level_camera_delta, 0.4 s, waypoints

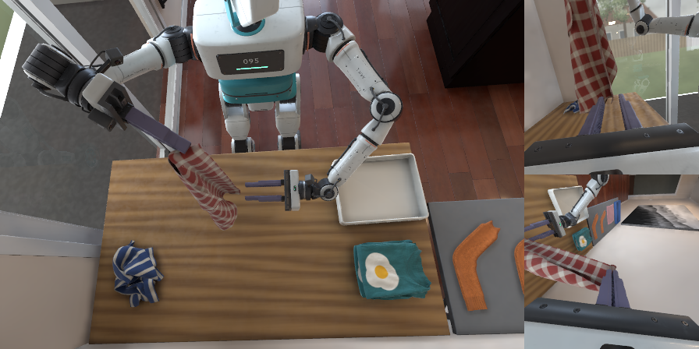R -185 485 214, 82 37 -44, 33 -93 -18, 2. L -108 912 230, -100 0 -1, -1 0 100, 34. Base. Camera 1899, -7 95 30, 100 7 0

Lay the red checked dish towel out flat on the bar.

R500500500500500500501 L452500500500499500500 B500500500
